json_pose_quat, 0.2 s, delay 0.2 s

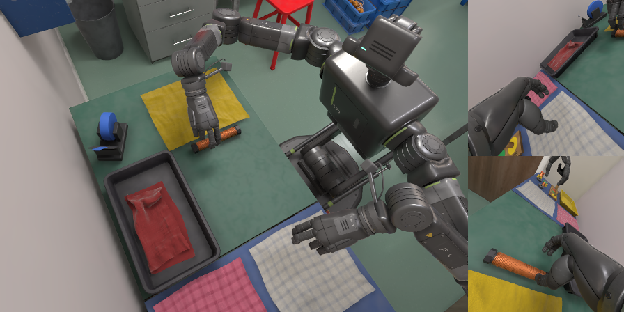R 549 -140 876, 3 11 -99, 13 98 11, 50, tips 15 14 124, 24 79 125, 6 80 126, -10 40 66, -22 39 59. L 480 254 951, 15 -5 -99, -95 28 -16, 60, tips 15 -9 124, 24 -84 125, 6 -84 125, -10 -40 66, -22 -39 60. Base. Camera 755 272 1644, -27 -37 -89, -87 49 7
{"right": {"position": [0.549, -0.140, 0.876], "rotation": [0.010, 0.066, 0.996, 0.057], "gripper": 0.050, "thumb": [0.015, 0.014, 0.124], "index": [0.024, 0.079, 0.125], "middle": [0.006, 0.080, 0.126], "ring": [-0.010, 0.040, 0.066], "little": [-0.022, 0.039, 0.059]}, "left": {"position": [0.480, 0.254, 0.951], "rotation": [0.048, -0.595, 0.799, -0.064], "gripper": 0.060, "thumb": [0.015, -0.009, 0.124], "index": [0.024, -0.084, 0.125], "middle": [0.006, -0.084, 0.125], "ring": [-0.010, -0.040, 0.066], "little": [-0.022, -0.039, 0.060]}, "base": [0.000, 0.000, 0.000]}

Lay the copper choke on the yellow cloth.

{"right": {"position": [0.521, -0.147, 0.873], "rotation": [-0.002, 0.004, 0.999, 0.051]}, "left": {"position": [0.469, 0.259, 0.953], "rotation": [0.045, -0.593, 0.802, -0.060], "thumb": [0.015, -0.010, 0.124], "little": [-0.021, -0.039, 0.060]}}
